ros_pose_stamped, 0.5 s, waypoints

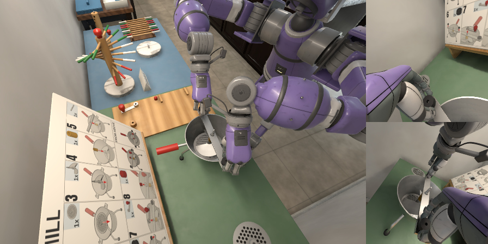R 518 -41 959, 0 1 -100, 58 81 1, 23, tips 15 26 125, 24 63 126, 7 64 126, -10 40 66. L 601 157 959, 0 0 -100, -58 -81 0, 22, tips 15 -28 124, 24 -66 126, 6 -64 126, -10 -40 66. Base. Camera 823 220 1448, -35 -44 -83, -78 63 0
right_pose: {position: {x: 0.5182, y: -0.0410, z: 0.9592}, orientation: {x: 0.307, y: 0.952, z: 0.003, w: 0.001}}
right_gripper: {position: 0.0227}
right_thumb: {thumb_x: 0.0151, thumb_y: 0.0256, thumb_z: 0.1248}
right_index: {index_x: 0.0243, index_y: 0.0626, index_z: 0.1258}
right_middle: {middle_x: 0.0066, middle_y: 0.0639, middle_z: 0.1258}
right_ring: {ring_x: -0.0098, ring_y: 0.0403, ring_z: 0.0658}
left_pose: {position: {x: 0.6008, y: 0.1571, z: 0.9594}, orientation: {x: -0.952, y: 0.305, z: -0.002, w: 0.001}}
left_gripper: {position: 0.0221}
left_thumb: {thumb_x: 0.0150, thumb_y: -0.0279, thumb_z: 0.1244}
left_index: {index_x: 0.0239, index_y: -0.0656, index_z: 0.1256}
left_middle: {middle_x: 0.0058, middle_y: -0.0644, middle_z: 0.1258}
left_ring: {ring_x: -0.0098, ring_y: -0.0403, ring_z: 0.0657}
base: {forward: 0.0000, left: 0.0000, turn_left: 0.000}

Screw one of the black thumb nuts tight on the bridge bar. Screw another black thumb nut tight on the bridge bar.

right_pose: {position: {x: 0.5172, y: -0.0413, z: 0.9587}, orientation: {x: 0.636, y: 0.772, z: 0.001, w: -0.004}}
right_gripper: {position: 0.0057}
right_thumb: {thumb_x: 0.0160, thumb_y: 0.0373, thumb_z: 0.1222}
right_index: {index_x: 0.0229, index_y: 0.0583, index_z: 0.1236}
right_middle: {middle_x: 0.0060, middle_y: 0.0561, middle_z: 0.1229}
right_ring: {ring_x: -0.0098, ring_y: 0.0403, ring_z: 0.0605}
left_pose: {position: {x: 0.6004, y: 0.1565, z: 0.9589}, orientation: {x: -0.771, y: 0.637, z: 0.000, w: -0.001}}
left_gripper: {position: 0.0053}
left_thumb: {thumb_x: 0.0157, thumb_y: -0.0370, thumb_z: 0.1222}
left_index: {index_x: 0.0226, index_y: -0.0591, index_z: 0.1237}
left_middle: {middle_x: 0.0058, middle_y: -0.0600, middle_z: 0.1235}
left_ring: {ring_x: -0.0098, ring_y: -0.0404, ring_z: 0.0604}
base: {forward: -0.0001, left: -0.0001, turn_left: 0.000}
